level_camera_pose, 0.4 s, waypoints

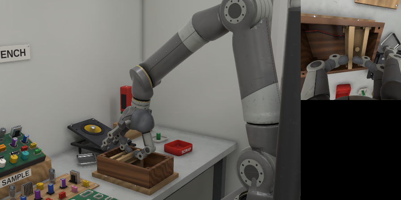R -59 476 1237, -16 98 12, -80 -19 57, 8, tips 0 -18 157, 30 100 174, 0 13 159, -30 101 174. Base. Camera 1341, 0 23 97, 100 -1 0
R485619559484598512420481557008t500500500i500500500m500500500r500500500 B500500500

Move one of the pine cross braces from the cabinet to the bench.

R489612565487598513429481568000t500503498i500498501m500497498r500497501
